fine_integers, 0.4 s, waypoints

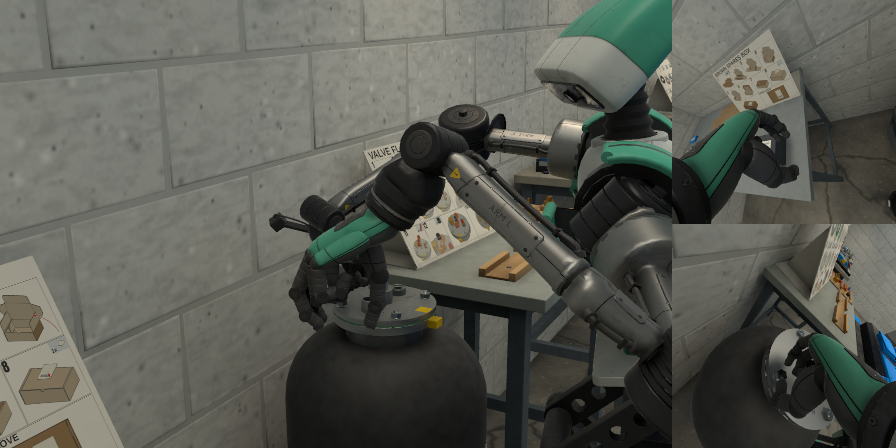R 536 -141 36, 0 1 -100, -10 -99 -1, 12, tips 17 28 106, 17 67 107, 6 43 74, -10 40 66, -21 40 59. L 339 399 231, 0 -1 -100, -99 -17 1, 44, tips 15 -17 125, 24 -76 125, 6 -77 125, -10 -40 66, -22 -39 60. Base. Camera 52 1200 567, 33 -91 -26, -94 -34 -3
53598,-14114,3595,-31319,1627,-44,1224,1744,2762,10608,1731,6659,10743,606,4314,7428,-989,4005,6564,-2096,3952,5935,33915,39934,23131,23950,-20188,30,4420,1507,-1720,12452,2379,-7607,12539,643,-7675,12541,-959,-4037,6640,-2166,-3949,5956,0,0,0

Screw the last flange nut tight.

53585,-14192,3135,-29167,-11430,13,1214,1738,2758,10608,1697,6695,10735,603,4328,7454,-993,4005,6578,-2136,3949,5872,33900,39907,23144,23957,-20189,25,4415,1513,-1727,12453,2382,-7610,12537,641,-7671,12544,-959,-4039,6651,-2134,-3951,5891,-3,-1,0
